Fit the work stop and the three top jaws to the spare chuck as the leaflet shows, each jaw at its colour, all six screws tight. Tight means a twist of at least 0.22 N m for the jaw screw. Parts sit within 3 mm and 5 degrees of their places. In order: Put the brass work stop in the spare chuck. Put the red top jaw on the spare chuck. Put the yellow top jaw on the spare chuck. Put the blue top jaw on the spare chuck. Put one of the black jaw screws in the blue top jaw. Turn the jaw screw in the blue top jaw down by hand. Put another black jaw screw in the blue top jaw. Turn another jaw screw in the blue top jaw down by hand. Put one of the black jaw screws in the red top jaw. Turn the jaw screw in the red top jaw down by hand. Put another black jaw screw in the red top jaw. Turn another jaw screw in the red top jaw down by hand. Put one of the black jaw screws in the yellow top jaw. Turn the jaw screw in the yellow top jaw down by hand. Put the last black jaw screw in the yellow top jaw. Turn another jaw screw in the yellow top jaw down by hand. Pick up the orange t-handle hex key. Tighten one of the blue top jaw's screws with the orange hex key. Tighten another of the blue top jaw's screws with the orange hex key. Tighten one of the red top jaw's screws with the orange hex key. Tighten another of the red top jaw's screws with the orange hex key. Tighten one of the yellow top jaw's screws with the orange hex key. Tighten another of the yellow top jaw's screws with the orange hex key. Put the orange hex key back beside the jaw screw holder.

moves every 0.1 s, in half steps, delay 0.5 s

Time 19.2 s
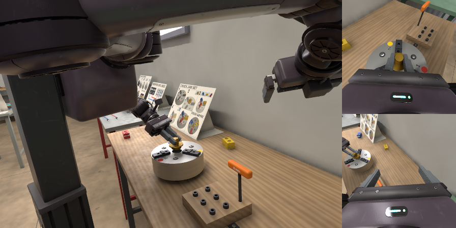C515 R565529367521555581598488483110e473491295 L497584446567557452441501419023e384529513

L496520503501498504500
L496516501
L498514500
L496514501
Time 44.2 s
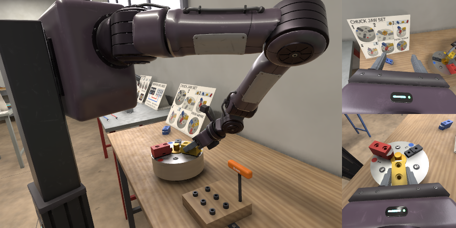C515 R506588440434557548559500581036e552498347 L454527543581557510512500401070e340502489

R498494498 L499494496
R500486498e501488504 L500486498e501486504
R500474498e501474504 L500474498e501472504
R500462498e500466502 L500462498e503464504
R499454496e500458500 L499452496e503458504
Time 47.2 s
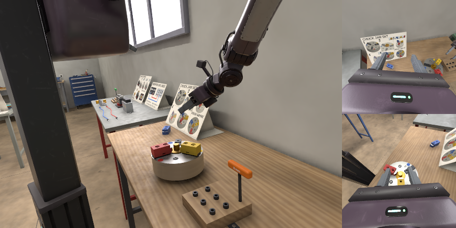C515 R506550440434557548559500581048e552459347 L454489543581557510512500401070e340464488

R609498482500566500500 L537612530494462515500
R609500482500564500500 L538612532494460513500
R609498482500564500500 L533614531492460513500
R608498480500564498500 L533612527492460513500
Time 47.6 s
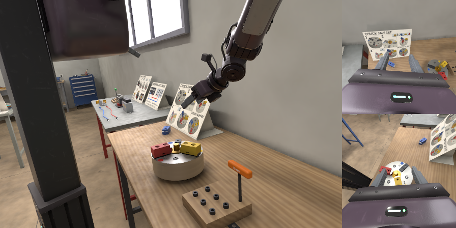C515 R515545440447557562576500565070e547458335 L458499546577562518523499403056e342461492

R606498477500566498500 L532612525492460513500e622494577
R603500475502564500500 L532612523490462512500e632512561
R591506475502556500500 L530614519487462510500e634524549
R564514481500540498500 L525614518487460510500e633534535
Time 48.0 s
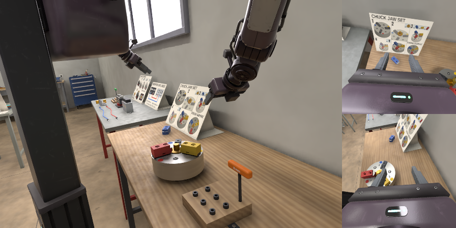C515 R535544436478557579596500527070e539456322 L465520552564570533546500411056e353455507

R535516490500524498500 L521616515487460510500
R512508496 L516616512487462508500
L511616506487462506500
R496496499500500500500 L505612503487464504500
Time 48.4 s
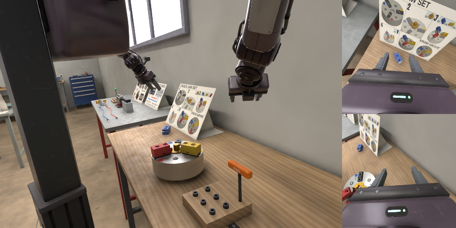C515 R562544431522557579596500473070e536456318 L474548559542579545573500431056e378453523

L500598502488470504500
L498572500490478504500
L500544498494488501500
L498520498
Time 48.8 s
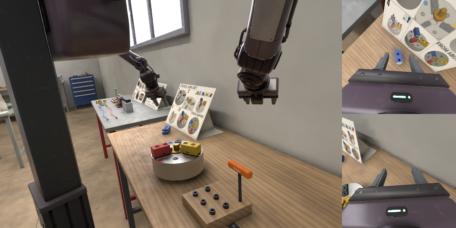C515 R572547429538557573589500454070e538457321 L479574563523586546589500455056e405464527

hold
hold
hold
hold
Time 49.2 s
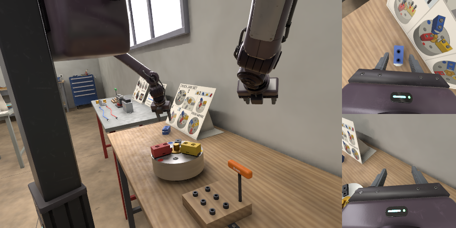C515 R571547429538557573589500454070e538457321 L480594563511590543597500475056e421479521

hold
L496498503
R496498501 L497498505
hold
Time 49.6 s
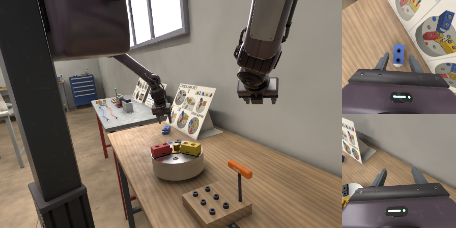C515 R571547429538557573589500454070e538457321 L480598563509591541598500478056e422481520

L498500498
hold
hold
L498516502
L501534504
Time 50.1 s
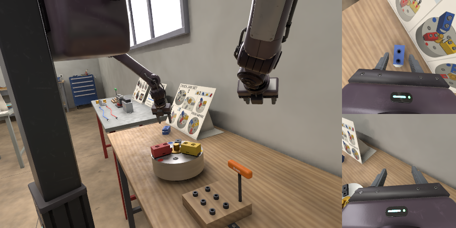C515 R572547429538557573589500454070e538457321 L480598564509591541598500478056e422481520

L501546504
L501548504502498500500
L498542500
L498530498
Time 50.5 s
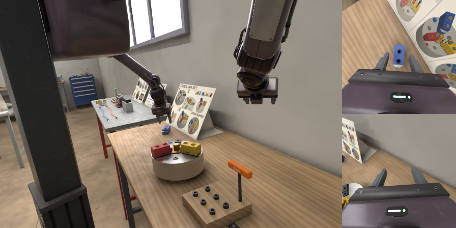C515 R571547429538557573589500454070e538457321 L480599564509591541598500478056e422481520

hold
L498502498
hold
L498500498500500500460
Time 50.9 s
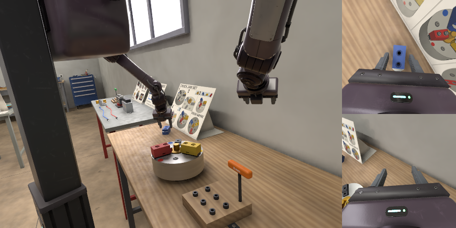C515 R571547429538557573589500454070e538457321 L481608565509590542598500479056e428489514

L498498498500500500460
L498498498500500500460
L496496499
L496498499500500500460
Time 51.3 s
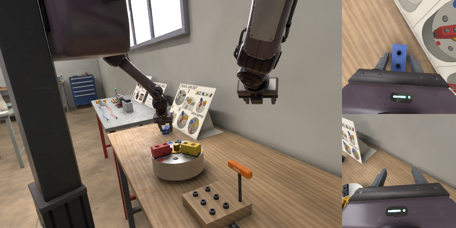C515 R571547429538557573589500454070e538457321 L481612565509590542598500479056e431492511

L496498499500500498463
L498494498
L498478500
L498458500500500500500
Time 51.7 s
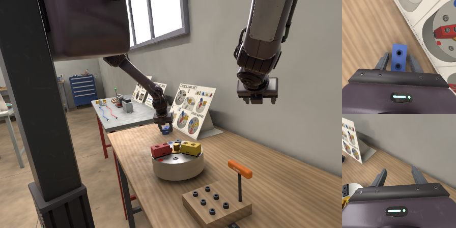C515 R571547429538557573589500454070e538457321 L481612565509590542598500479056e431493511

L498444500e485456533
L498444498
L498462498
hold
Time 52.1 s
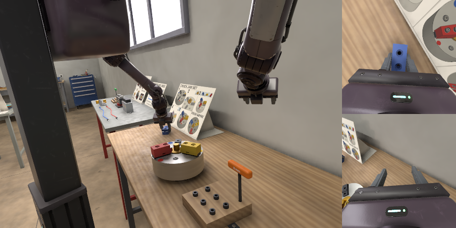C515 R571547429538557573589500454070e538457321 L481612565509590542598500479036e430492511

hold
hold
L501482484502500500500
L504466463504500501500
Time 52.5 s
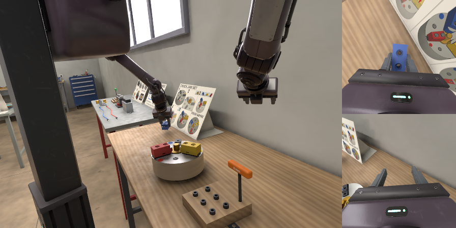C515 R571547429538557573589500454070e538457320 L481603565509590542598500479036e426484518

L510450440507500503500
L513440421509500503500
L519436406507502503500
L520438399505500503500
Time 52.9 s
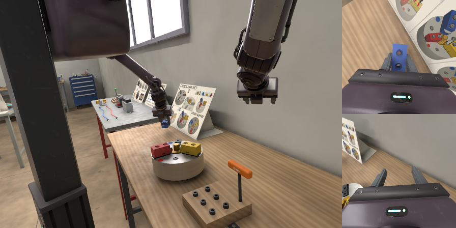C515 R571547429538557573589500454070e538457321 L481602565509591542598500479036e425483518

L521442395503498506500
L521448391501498506500
L522454389501498506500e554510481
L522462385499498506500e564514473
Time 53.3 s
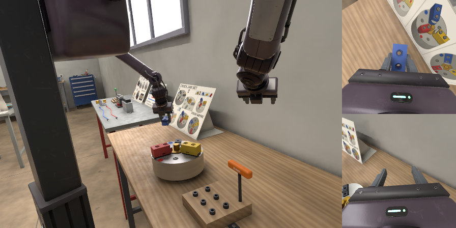C515 R571547429538557573589500454070e538457320 L483593553508589546598502479036e422478522

L521466381495498507500e579504465
L519474379493498507500e597480460
L519482379493496505500e607464450
L516492378491496506500e604462440
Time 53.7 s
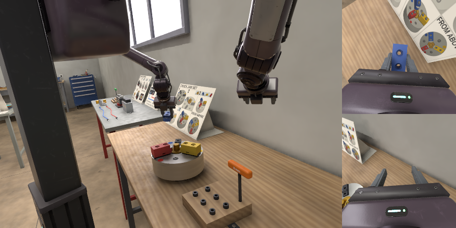C515 R571547429538557573589500454070e538457321 L487580531505588548598506480036e425477521

L516500376488494504500e596462431
R496498501 L513510380490492500500e585474423
L508520389496490490500e561504427
L502530402503490483500e542528432
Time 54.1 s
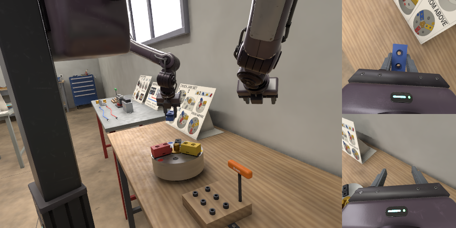C515 R571547429538557573589500454070e538457321 L492574509501589546598509481036e441476514

L498536439506494485500
L496534478507498491500
L496520499503498495500
L496504501
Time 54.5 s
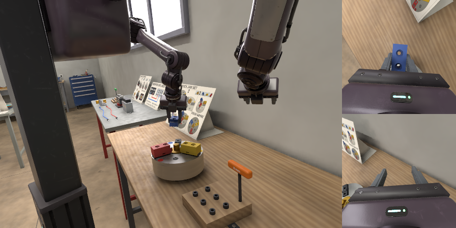C515 R572547429538557573589500454070e538457321 L496575479497592538598510484036e461469500

L498496500
hold
hold
hold
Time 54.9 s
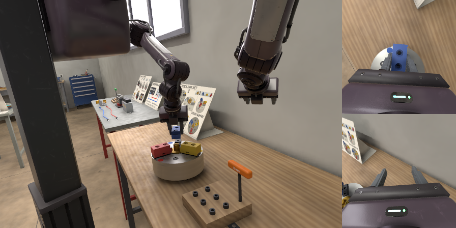C515 R571547429538557573589500454070e538457321 L497582465503591541599501489036e467476489

L496496499
L496496499
hold
hold
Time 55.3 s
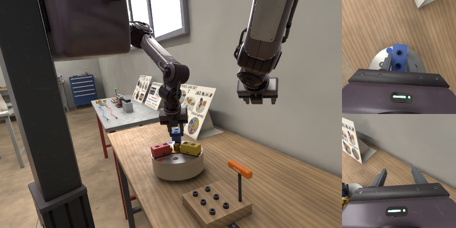C515 R572547429538557573589500454070e538457321 L497584466504591542599500490036e467476489

L498506500
L500514502500500498500
L500516500
L498514500
L496512499
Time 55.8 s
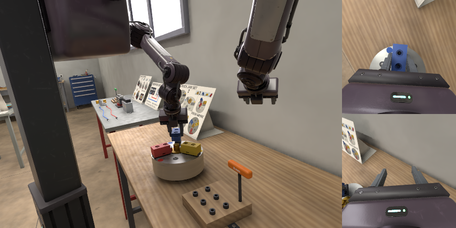C515 R571547429538557573589500454070e538457321 L497584465504591542599500490036e467476488

L498510498
hold
L496500499
hold
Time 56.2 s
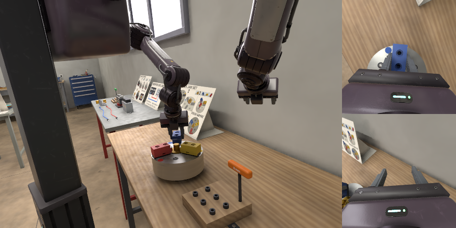C515 R571547429538557573589500454070e538457321 L497587466504591542599500490036e467478488

hold
L496502501500500500514
L496502501500500500512
hold
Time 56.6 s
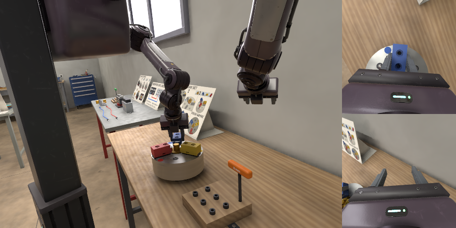C515 R571547429538557573589500454070e538457321 L497589466504591542599500490036e467480487

hold
L498500500
hold
R489504494496504501460 L498486500
R475518484489510506460 L498466500
R455538473480516511460 L496438503502504500522
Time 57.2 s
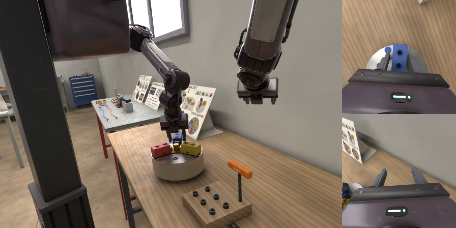C515 R571547429538557573589500454070e538457321 L497590466504591542599500490050e467480487

R437558460471524519500 L495412507504510499500e513434518
R421572450465530524500 L493394521508516497500e524390510
R414576443462532529473 L486388539514522498500e524364500
R409578442463532532500 L479396560516526497500e504376512
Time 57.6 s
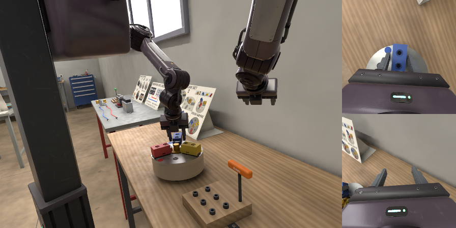C515 R571548428539558572588500453070e538457321 L497589466504591542599500490048e467479487

R407578442465532534500 L475412579516526497500e483386521
R405578443465534536500 L468430599515526495500e463402536
R406574445468534540500 L465448609515528495500e443434558
R406572447472532541500 L462466612515528493500e423460575
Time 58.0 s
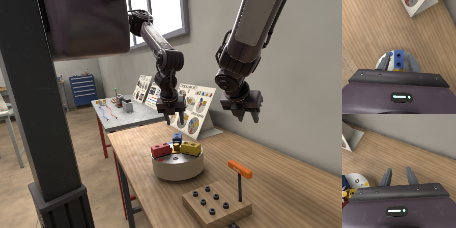C515 R556562419539579548577501436033e540459323 L497568469510589545598499480049e469464490

R409570450476532538500 L462476614515526493500e401474587
R428556459481524530500 L466484599513522494500e401476573
R460534478490510516500 L475490571509518494500e406484558
R482522489 L482494552505514495500e387510563
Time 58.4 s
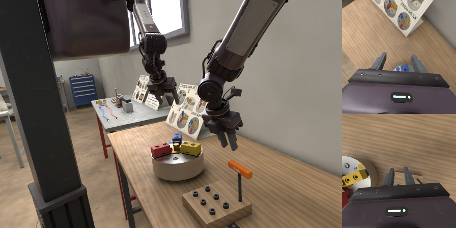C515 R539577408526594521561501421027e547465335 L492552484521583552593499463070e466439495

R489518494 L483496547505512495500e355536568
R489516494 L481498548505512495500e335548556
R491508497 L482498550505514495500e331554534
L482498550505514495500e338558511
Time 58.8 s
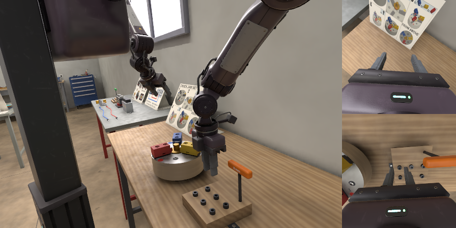C515 R520593398501600500542499409027e549474346 L484546510536575555583500445070e447431512

L483496547505512495500e365548492
L485494547505512495500e398534484
R502500498 L485496555507516493500e405532477
Re501500506 L479496582509522490500e397534464
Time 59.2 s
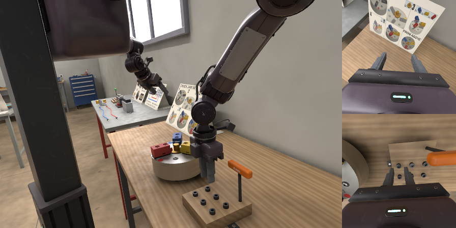C515 R517597396500600500542500409027e548476347 L481545521544572554578500437070e417437526

Re501502504 L468496603510526488500e401534455
L463496605510528486500e428526459
L466500591510524488500e461518474
L479510560507518493500e493510493
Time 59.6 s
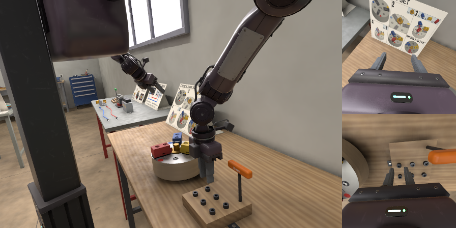C515 R517596396500600500542500409027e548477347 L478545532551568552572500431070e387447526

L493516532503510495500e509506505
L500508510e509506505
hold
L497498494500500500500
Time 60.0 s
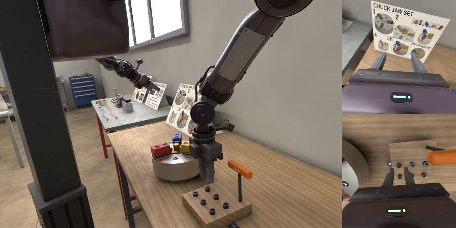C515 R517596396500600500542500409027e548477348 L471544554565560547558500419070e367454517

L497498496
hold
hold
hold
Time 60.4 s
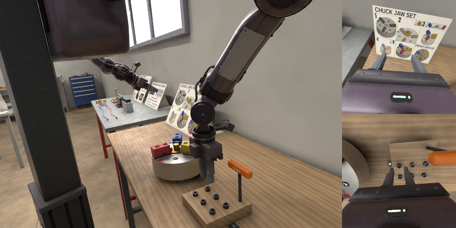C515 R517597396500600500542500409027e548477348 L470547561570557544553500415070e366456517

R502500498 L504498497
R502500498 L504498497
hold
hold
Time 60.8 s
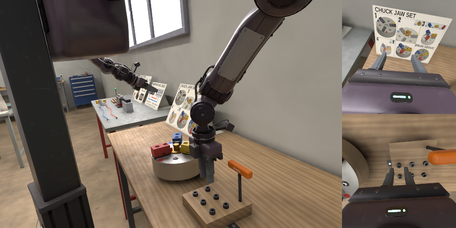C515 R517596396500600500542500409027e548477348 L469547561570557544553500415070e366456516

R500512498
R498524498502502500500
R496528499
R498528498
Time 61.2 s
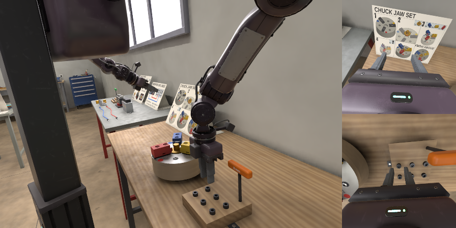C515 R517597396500600500542500409027e548476348 L470547561570557544553500415070e366456517

R500528498
R497524496
R500512498
hold
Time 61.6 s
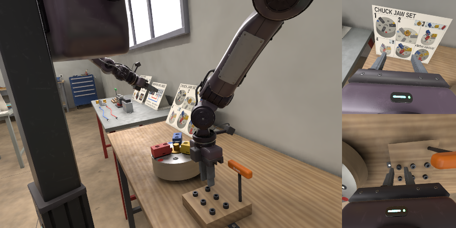C515 R517599396500600500541500409027e548478348 L470547561570557544553500415070e366456517

hold
R498498498500500500473
hold
R500500498
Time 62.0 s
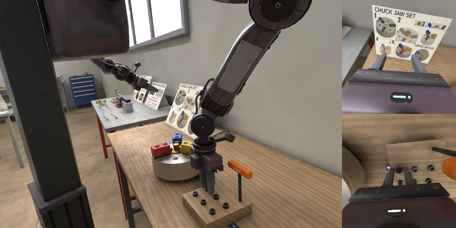C515 R517606396500600500541500409027e547481351 L470547561570557544553500415070e366456517

hold
hold
hold
R500498498
R500488498
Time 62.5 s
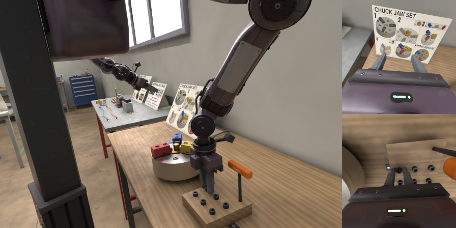C515 R517606396500600500541500409016e547482351 L470547561570557544553500415070e366456517

R500474498
R500460498
R500452498
R499456496
R500466498
R498482498
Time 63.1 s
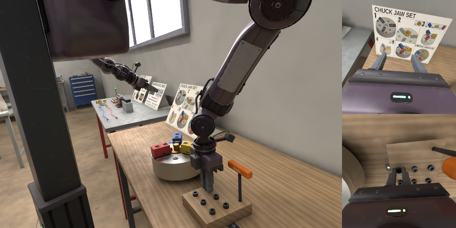C515 R517605396500600500541500409014e548481350 L470547561570557544553500415070e366456517

hold
R500500498
hold
R500498498500498500500
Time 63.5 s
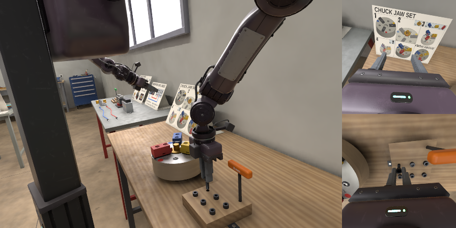C515 R517596396500600500541500409014e548476346 L470547561570557544553500415070e366456517

R498488500500488500500
R498474502500476500500
R497458507500458500500
R492446513500440500500
R489438530500424500500
